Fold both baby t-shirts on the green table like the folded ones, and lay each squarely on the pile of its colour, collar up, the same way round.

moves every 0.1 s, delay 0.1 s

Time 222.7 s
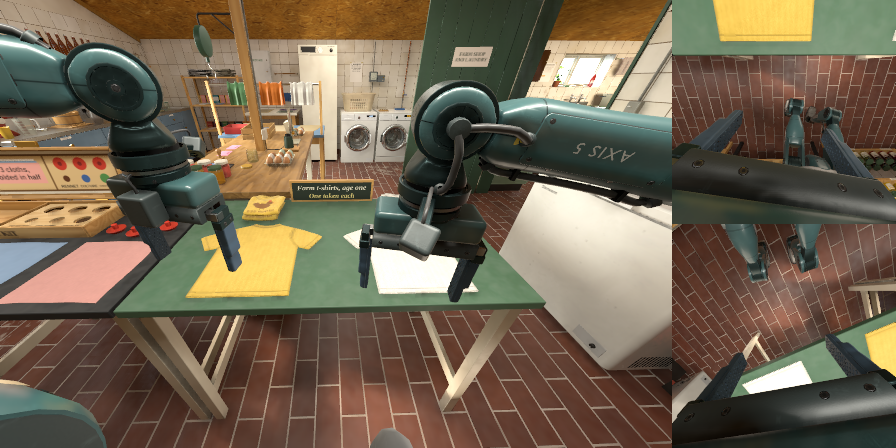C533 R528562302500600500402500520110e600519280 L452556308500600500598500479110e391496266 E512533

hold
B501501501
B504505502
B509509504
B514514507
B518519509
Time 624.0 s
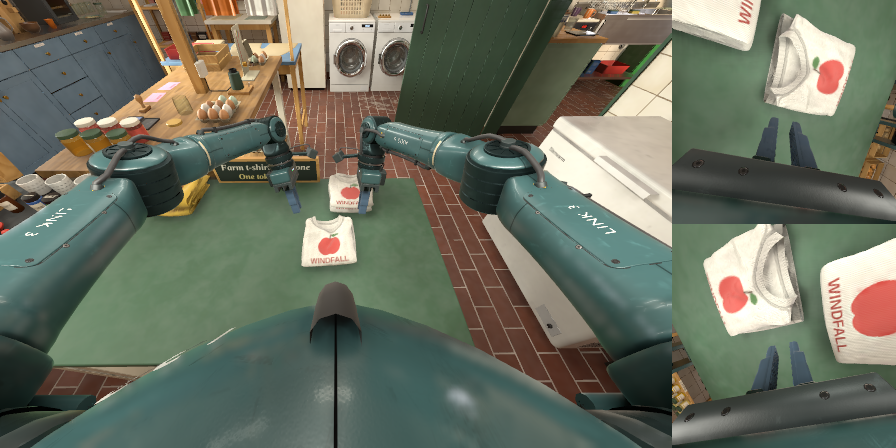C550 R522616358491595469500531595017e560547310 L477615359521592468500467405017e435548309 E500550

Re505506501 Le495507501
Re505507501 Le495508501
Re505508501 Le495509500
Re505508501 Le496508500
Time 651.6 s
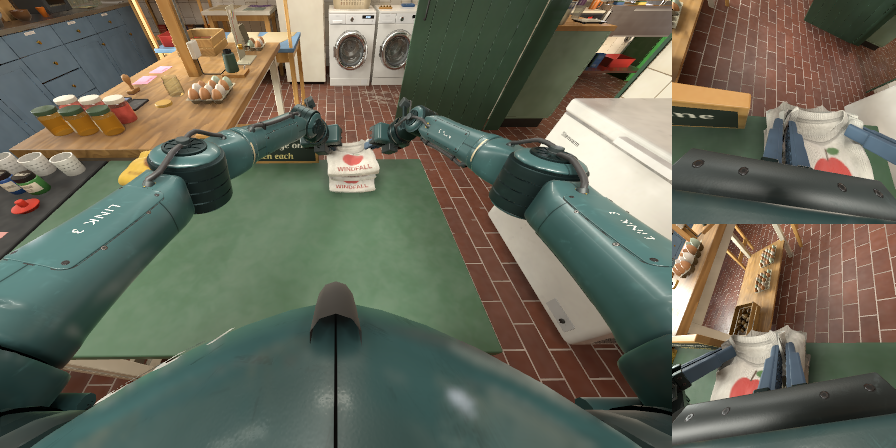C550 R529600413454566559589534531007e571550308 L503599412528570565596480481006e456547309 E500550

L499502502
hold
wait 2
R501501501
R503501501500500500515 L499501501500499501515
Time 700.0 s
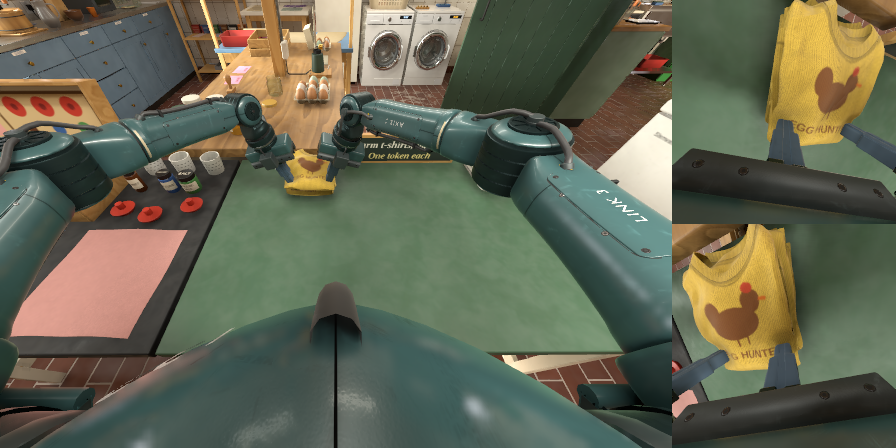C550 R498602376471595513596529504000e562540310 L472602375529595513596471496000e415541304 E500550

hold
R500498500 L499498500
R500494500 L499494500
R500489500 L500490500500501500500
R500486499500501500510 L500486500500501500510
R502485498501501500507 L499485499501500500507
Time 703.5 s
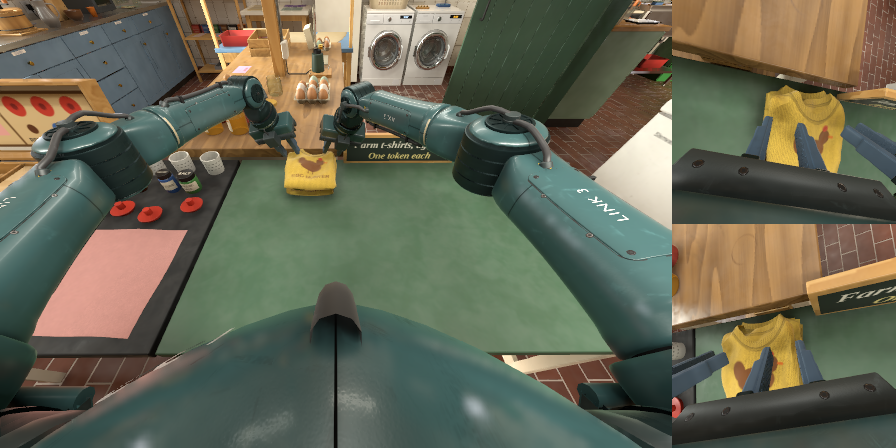C550 R500595399473585545596524512032e554539310 L472594398528589536596475489032e428541309 E500550

R500502500 L498501500
R500504500 L496503501
R500507500 L495506501
R499509500 L495508500
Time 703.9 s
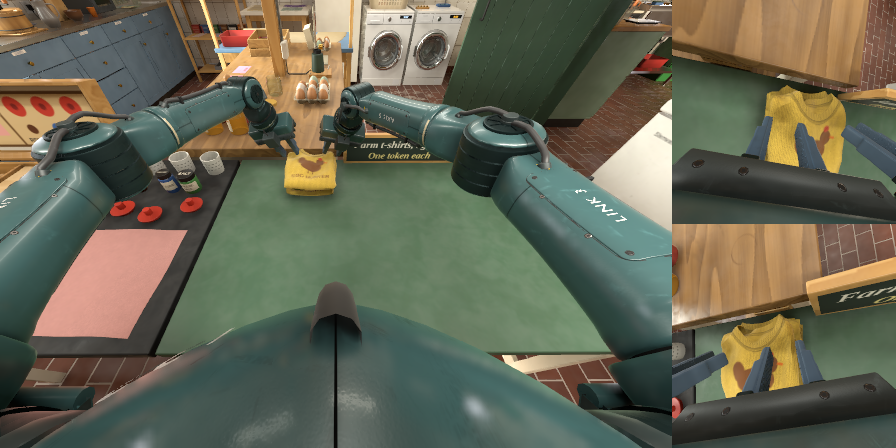C550 R500596399473585545596524513032e554540310 L471595398528589536596475489032e428541308 E500550

R499510500 L496509500
R500511500 L498510500
R500509500 L500509500
R500506500 L501506500
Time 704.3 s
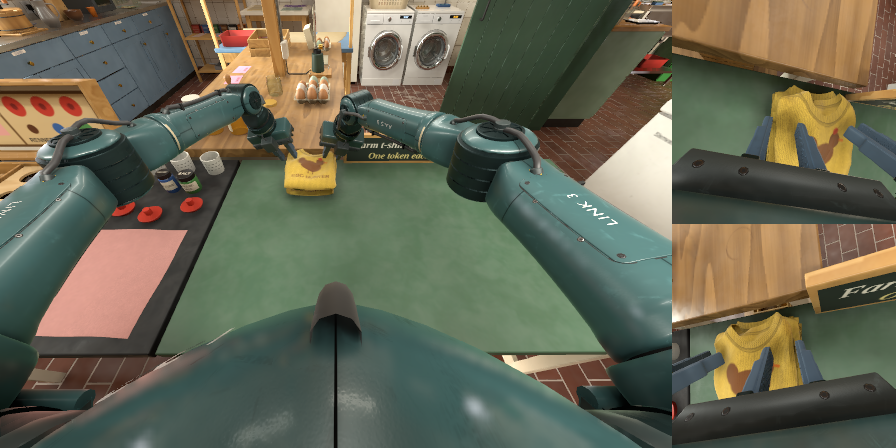C550 R500600399473585545596524512032e553542310 L469599398528589536596475489032e427543308 E500550

R500503500 L500503500
hold
hold
hold
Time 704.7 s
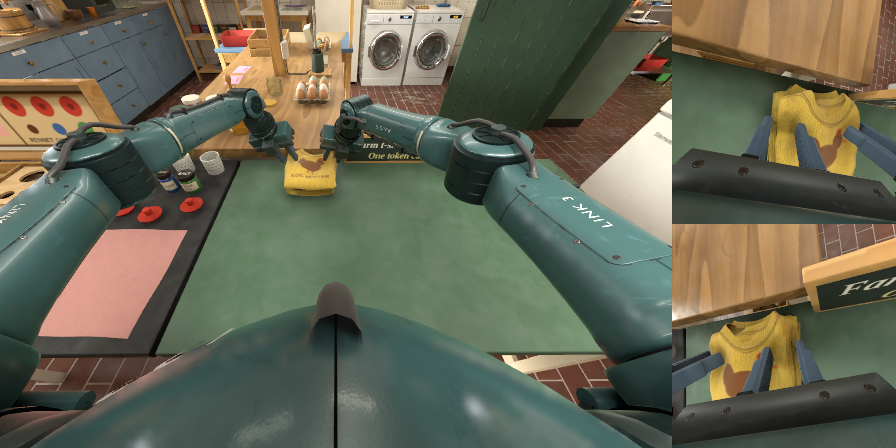C550 R500601399473585545596524513032e553543310 L469600398528589536596475489032e428544308 E500550

L500501500
R499501501 L500502501
R499502501 L501503501
R499503501
R500502501 L501502500
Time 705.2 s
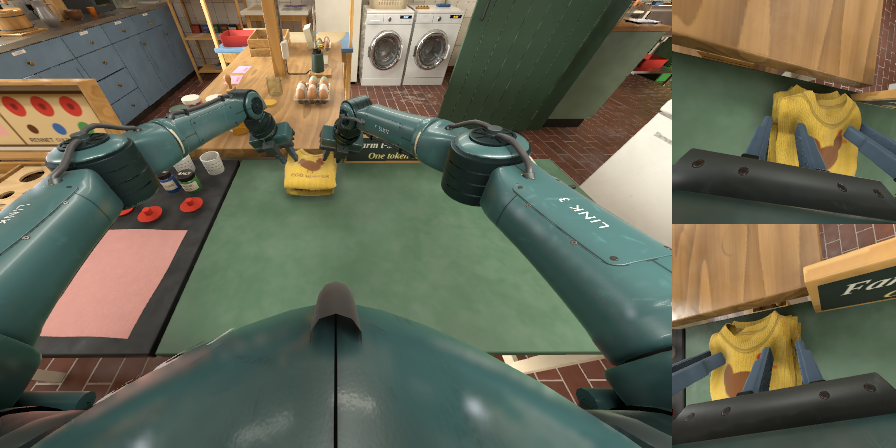C550 R500602399473585545596524513032e551543310 L470601398528589536596475489032e428544308 E500550

L501502501
R499501501
R499502501 L500501501
R499502501 L500502500
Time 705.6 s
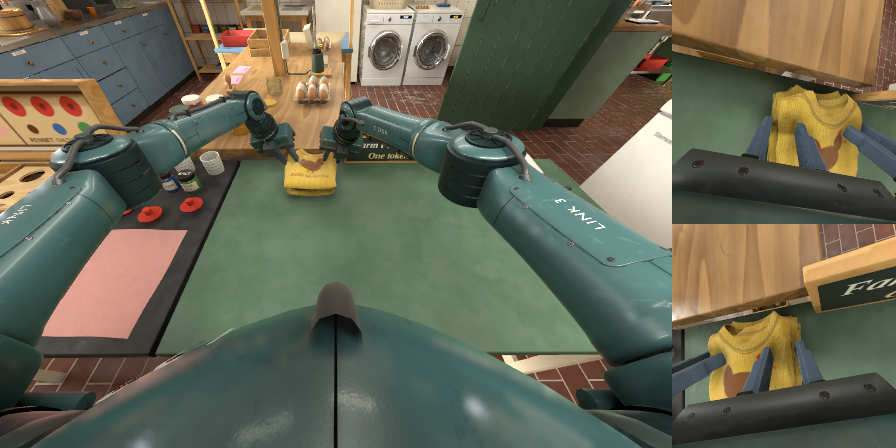C550 R499603399473585545596524513032e550544309 L470601399528589536596475489032e429545308 E500550

R500501501
R500501501500500500495 L501501500500500500494
R500502501 L501501501
hold
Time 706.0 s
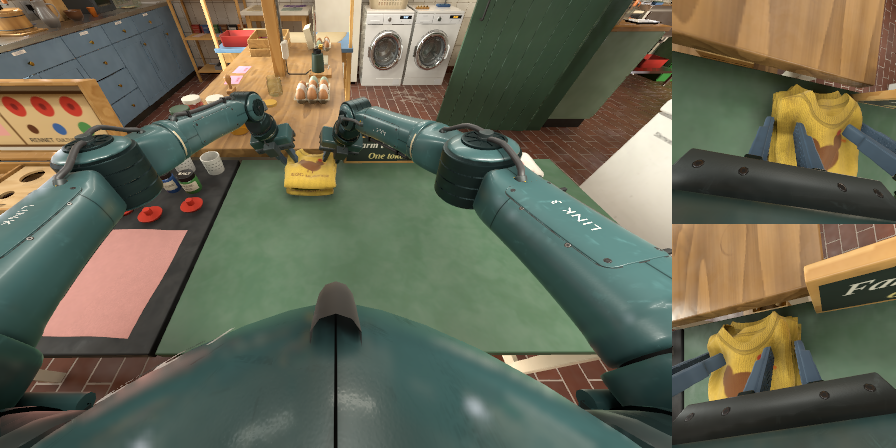C550 R499603400473585545596524513027e549544309 L470602399528589536596474489026e429545309 E500550

hold
R500501501500500500494 L500502501500500500495
R500502501 L501502501
hold
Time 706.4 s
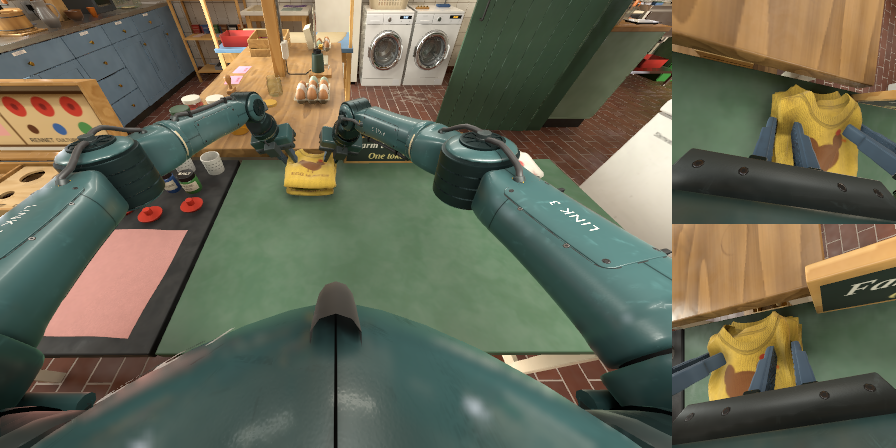C550 R499603400472585545596525513022e549544309 L470602399528589536596474489022e430545309 E500550

hold
R500502500500500499496 L500502500500500500496
L501502500
R500502501
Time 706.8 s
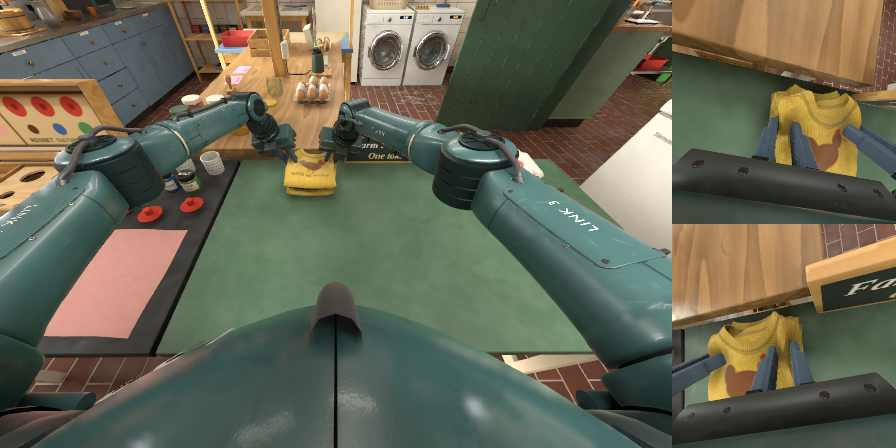C550 R499603400473585545596524513018e549544309 L471602399528589536596474489019e430545309 E500550

hold
R500502500500500500494 L500502501499500501494
R500503500 L501502501
hold
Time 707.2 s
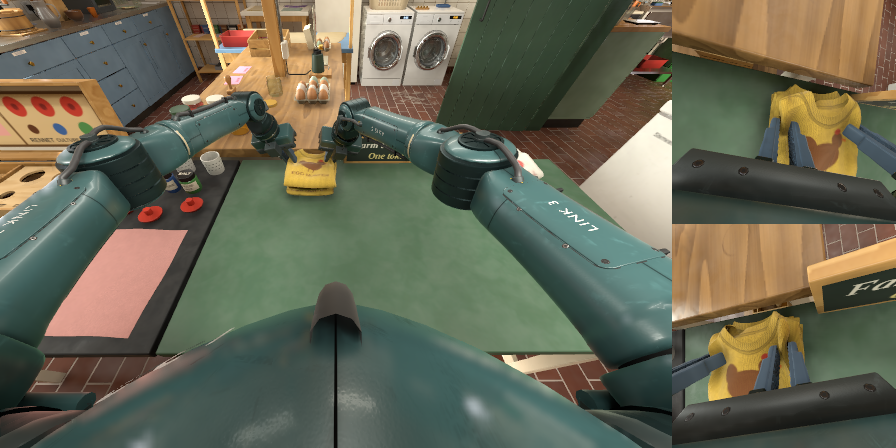C550 R499603400472585546596525513013e549544309 L471602399528589535596475489013e431545309 E500550

L500503500500500500500
R501503501499500499495 L501503500500500500496
L501502501500500500504
R500504500 L500503501500500500508
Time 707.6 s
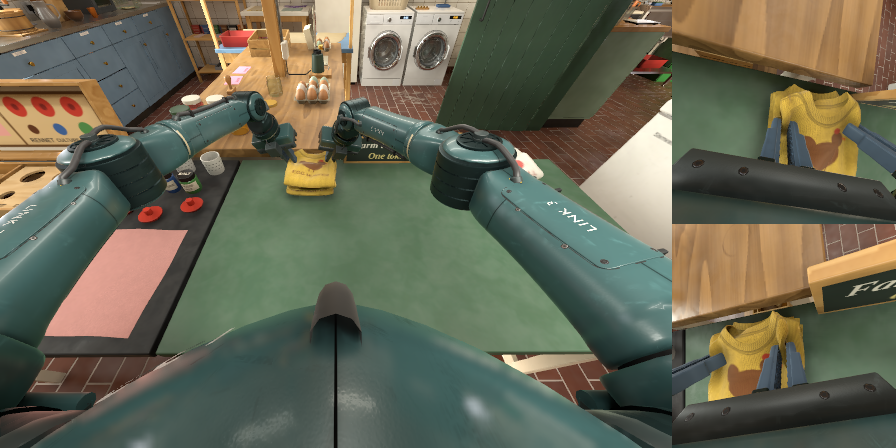C550 R499603400472585545596524513009e547544309 L471601399528589536596474489009e430545309 E500550

R501503500
R501503500500501500497 L500503500500500500504
hold
R501504500500500499500
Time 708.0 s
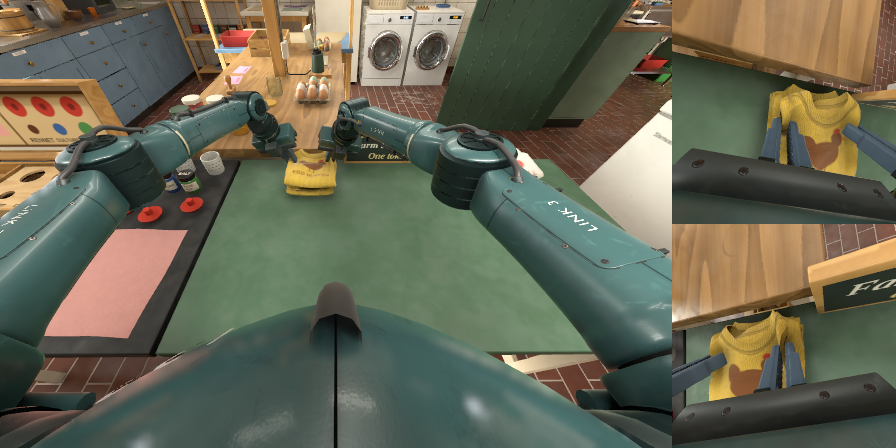C550 R498602400472585546596525512006e548544309 L471601399528589536596474489007e430545309 E500550

L500503501
L500503501499500501490
R501503500
hold
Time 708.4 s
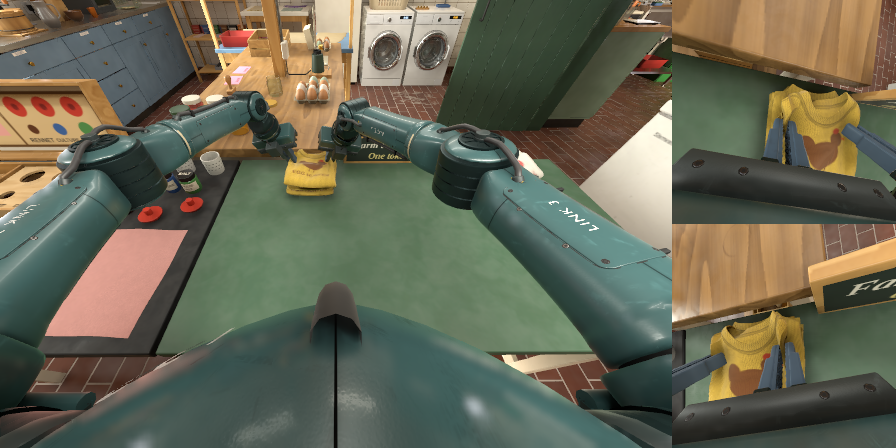C550 R498602400473585546596524512006e548544309 L471601399528589536596475489006e431545309 E500550

L499503500500500500500
hold
hold
hold
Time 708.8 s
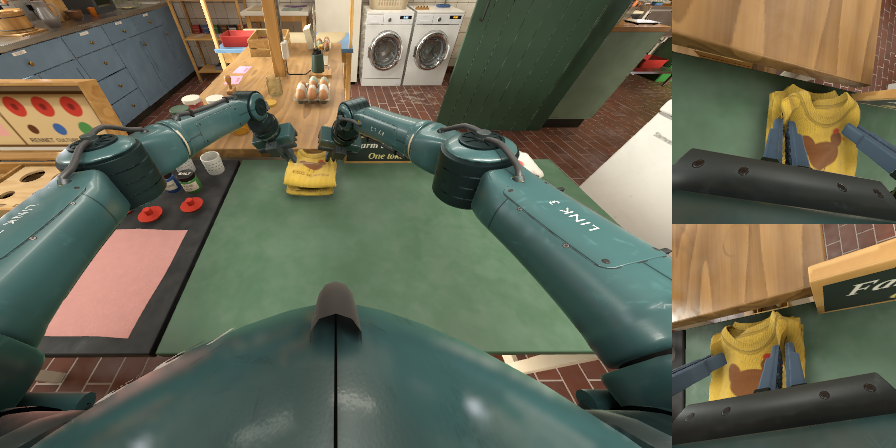C550 R498602400473585546596524512006e549544309 L471601399528589536596474489006e430545309 E500550

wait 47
L500502501
R501501500500500500500 L500501501500500500500
R501499501501500500500 L500499501501500500500
R502498501502499500500 L500498501502500500500
R502497501503499500500 L500497501503500500500
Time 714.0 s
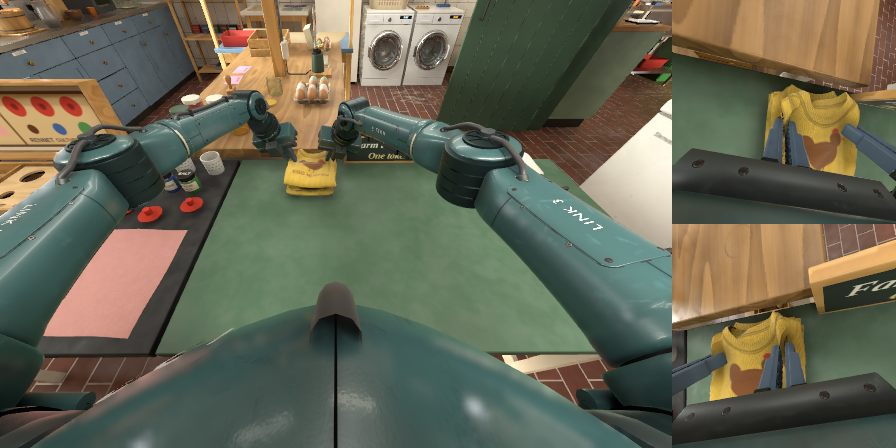C550 R499602400472584547596524513006e551544310 L472601399528589537596474488006e429544309 E500550

R502498502504500500500 L500497502504500499500
R502498503504500500500 L500498503504500499500
R501499503504500500500 L500500504503500500500
R502500504504500500500 L501500505503501500500
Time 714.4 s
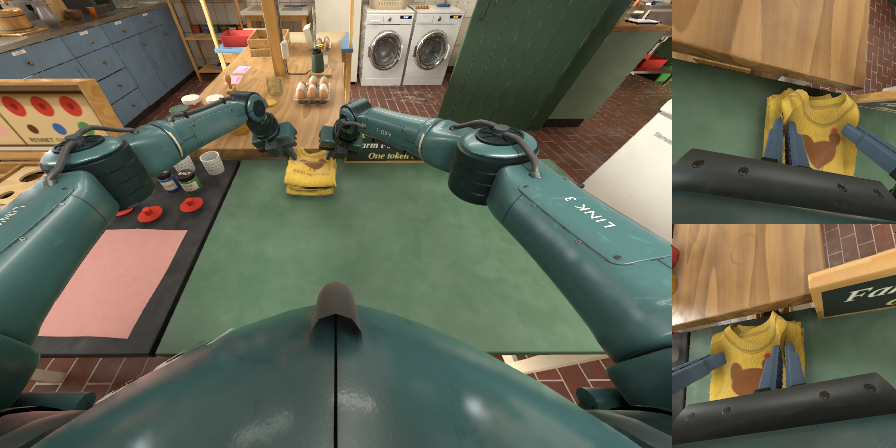C550 R499601401472581552596524515006e555543310 L472600400529586541596474487006e427545308 E500550

R502500505504499501500 L501500505503501499500
R502501505503499501500 L501500505504500499500
R502501504504499501500 L500501505504500499500
R501502503 L500502504
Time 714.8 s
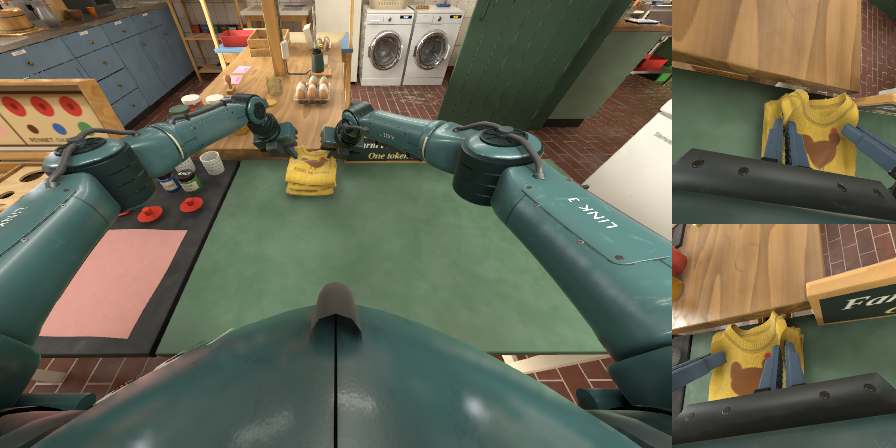C550 R500601403470577556595524518006e557544310 L473600402531584546595473485006e426546308 E500550

R501502503502500500500 L500502503502500500500
R501501502
hold
hold
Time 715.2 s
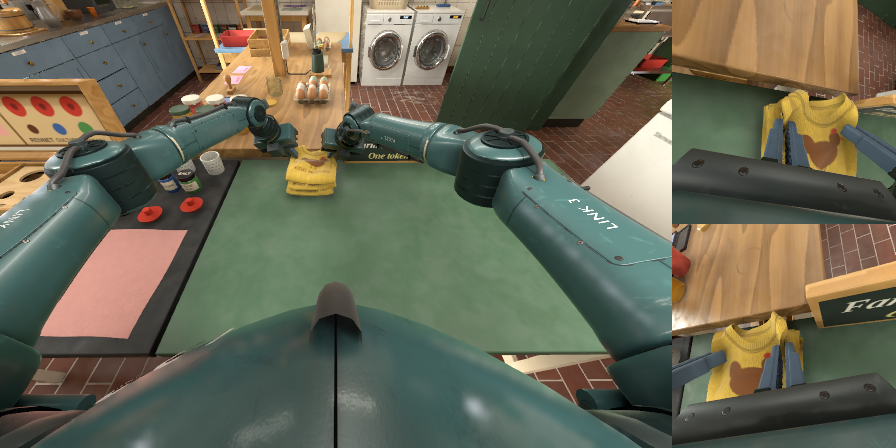C550 R500601403470576557595524518006e557544310 L473600402531583547595473484006e426546308 E500550

hold
L500501500
R501501500499500500500 L500501499499500500500
R501502499497500500500 L500502498497500500500
R501502498496501499500 L501502498496500501500
R501502498496501499500 L501502498496500501500
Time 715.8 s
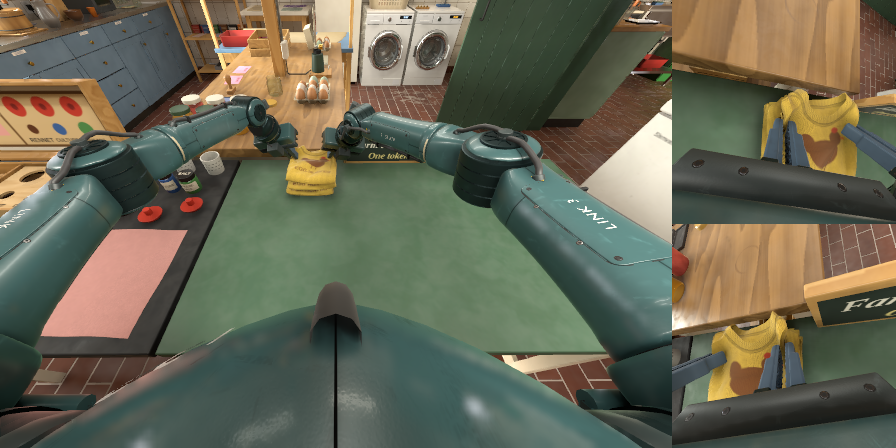C550 R500601403470578555595525517006e556544310 L473600402531584544595473485006e428546308 E500550

R501502498497500499500 L501502497496500501500
R501502498497500499500 L501503498497500501500
L501502499498500501500
L500502499498500500500
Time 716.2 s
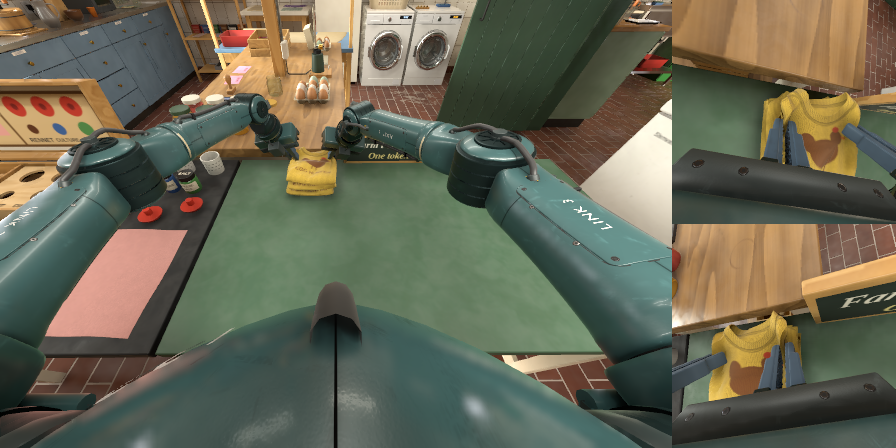C550 R500602402471581552596525515006e554544310 L473601401529586541596474487006e430546309 E500550

R500501500499500500500
hold
hold
R502501500500500499509 L499501500500500500510
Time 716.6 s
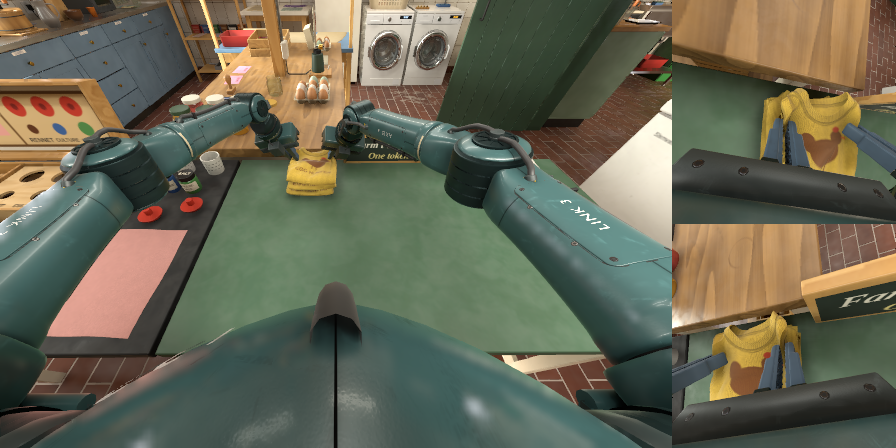C550 R500602402471581551596525515006e553544310 L473601401530587540595473487006e431546309 E500550

L498500500500500500509
R502500500 L497500500
R501499500500500500505 L498499500500500500505
R502499500 L498500500
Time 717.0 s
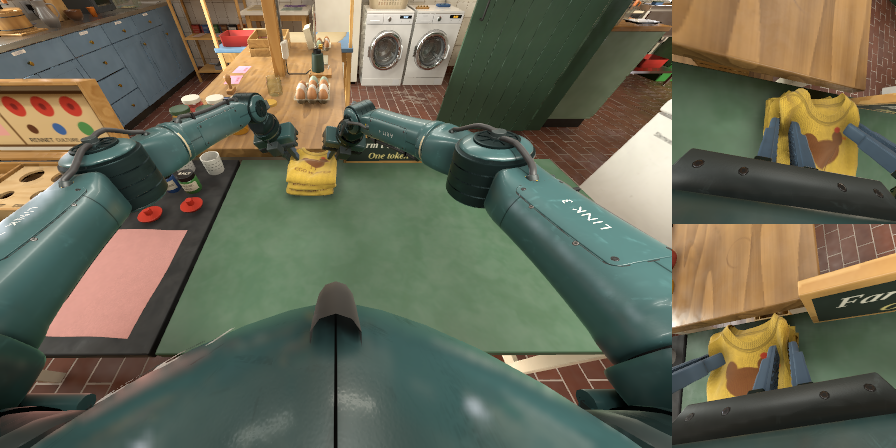C550 R501602402471581551596524515020e554544310 L472601401530587540595473487015e430546309 E500550

R502499500500500500506 L498500500500500501511
R503499500 L498499500
R502499500 L498499500
R502499500 L498499500
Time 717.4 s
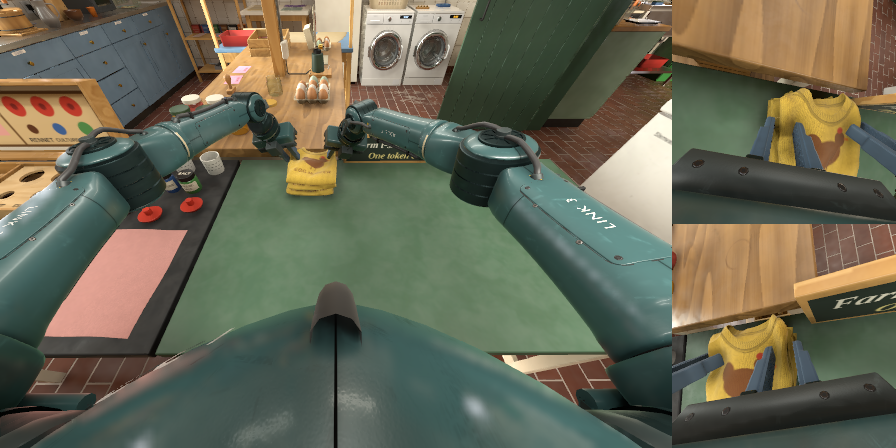C550 R502601402472581551596524515026e555544310 L471601401529587540596474487026e429545308 E500550

hold
R501499499 L499498500
R502497498 L498497499
R503495497 L497495498
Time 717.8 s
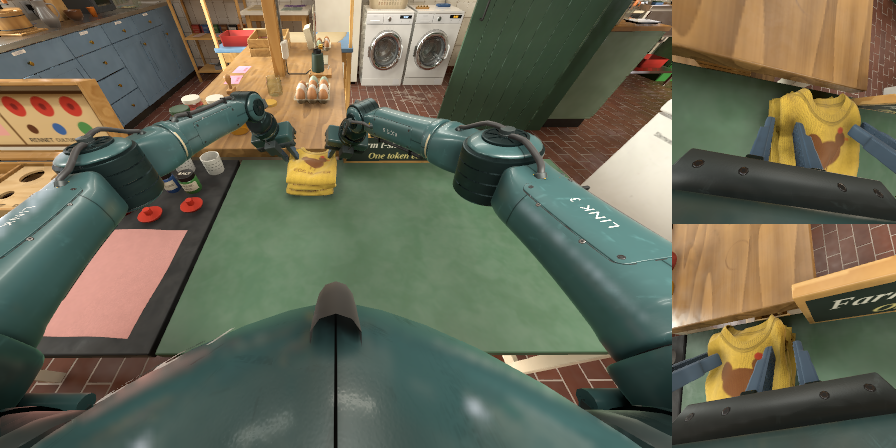C550 R503601402471581551596525515026e557543310 L471600401529587540596474487026e429545308 E500550

R504495496 L497494497
R503494495 L496492497
R504492495 L495491496
R504490494 L496490495
